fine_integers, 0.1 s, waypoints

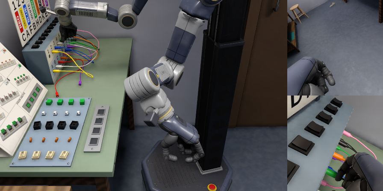R 557 -420 923, 24 7 -97, -28 -95 -14, 9, tips 17 29 106, 18 64 106, 6 44 74, -10 40 66, -22 39 59. L 257 540 955, 14 19 -97, 95 -29 8, 10, tips 18 -29 106, 18 -65 107, 6 -43 74, -10 -40 66, -22 -39 59. Base. Camera 445 1000 1531, -17 -79 -58, -97 23 -4
55746,-42038,92256,-29815,4573,-3534,931,1703,2948,10591,1774,6389,10639,647,4370,7413,-975,4000,6616,-2159,3865,5948,25674,53968,95521,-24436,-18218,-3480,976,1751,-2909,10589,1756,-6462,10745,648,-4308,7375,-982,-4047,6593,-2172,-3924,5915,0,0,0

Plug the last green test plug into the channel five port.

55761,-42071,92321,-29752,4391,-3683,925,1593,2956,10584,1726,6578,10883,644,4377,7432,-981,4000,6598,-2091,3957,5886,25905,53872,95512,-24414,-18191,-3437,1000,1755,-2901,10590,1747,-6435,10742,646,-4318,7396,-983,-4027,6559,-2086,-3990,5755,7,-2,-4
